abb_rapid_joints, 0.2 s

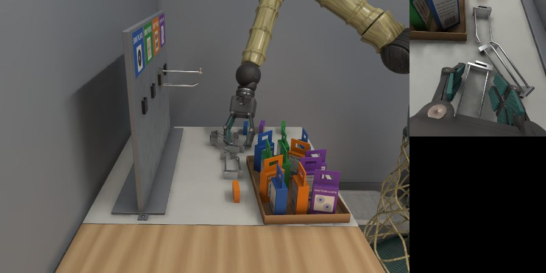R joints 151 49 -4 119 -36 -9 -39, 679 -401 28, 45 35 -82, 61 -79 0, 62. Torso joints 556. Camera 1418 490 522, -52 -76 -38, -83 56 -1
MoveAbsJ [151.0,48.7,-3.7,119.1,-36.3,-9.0,-38.7], vmax, fine, tool0;
g_MoveTo 62.0;
Set_torso [555.7];

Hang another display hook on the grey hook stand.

MoveAbsJ [151.1,48.8,-3.8,119.2,-36.3,-9.1,-38.7], vmax, fine, tool0;
g_MoveTo 34.0;
